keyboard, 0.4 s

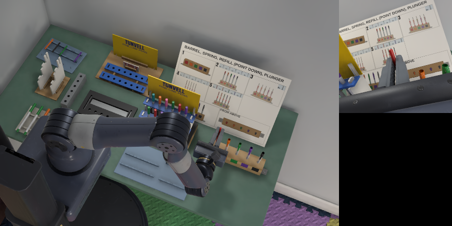R 240 1520 821, 39 1 92, 92 0 -39, 6. Base. Camera 1689, 3 86 51, 100 -4 0

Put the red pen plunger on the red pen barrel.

> f14 x5
